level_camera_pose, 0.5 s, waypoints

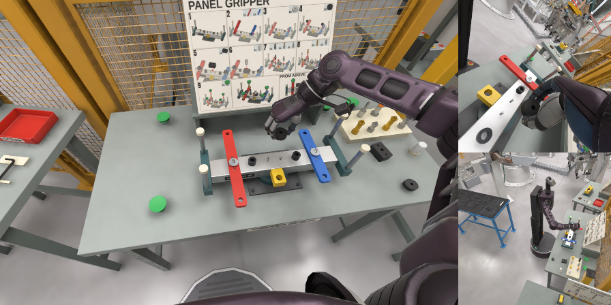R 141 448 378, 0 100 0, -98 0 -20, 30, tips 13 17 105, 20 59 105, 5 59 105, -8 36 47, -18 35 43. Base. Head -8 55. Camera 604, 0 82 57, 100 0 0
R535612345500600500402500480030t500500500i500500500m500500500r500500500l500500500 B500500500 E500500

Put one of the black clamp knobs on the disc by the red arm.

R507615336500600500410499457015t502518496i499490498m501493498 E501500
